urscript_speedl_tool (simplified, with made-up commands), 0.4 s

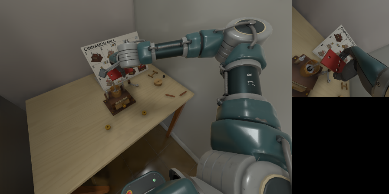R -138 344 464, -2 94 35, -64 -28 72, 53, tips 15 11 124, 23 79 125, 6 79 125, -10 42 56, -22 42 51. Base. Camera 553, 0 77 64, 100 0 0

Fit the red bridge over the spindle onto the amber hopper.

speedl(in_tool([0.112, -0.020, -0.018, -0.09, -0.04, 0.08]), a=5)
rq_move(153)
set_thumb([0.000, 0.000, 0.000])
set_index([0.000, 0.000, 0.000])
set_middle([0.000, 0.000, 0.000])
set_ring([0.000, 0.000, 0.000])
set_little([0.000, 0.000, 0.000])
set_base([0.000, 0.000, 0.000])
